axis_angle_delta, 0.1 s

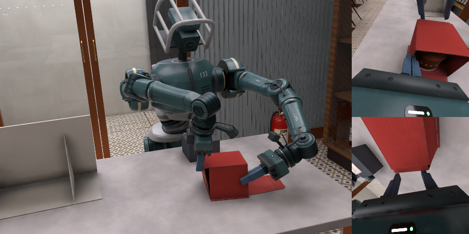R 540 -103 107, -37 -1 -93, 90 -25 -35, 54. L 614 13 54, -9 -90 -42, -98 16 -13, 1. Base. Camera 1455 -385 571, -92 22 -32, 25 97 -6

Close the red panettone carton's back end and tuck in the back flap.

right position: 0.1 0.7 0.0; rotation: 0.83 -0.21 0.51 7.8; gripper: 5.4
left position: 0.0 -0.1 -0.1; rotation: 0.85 -0.45 0.28 0.1; gripper: 0.0
base: 0.0 0.0 0.0
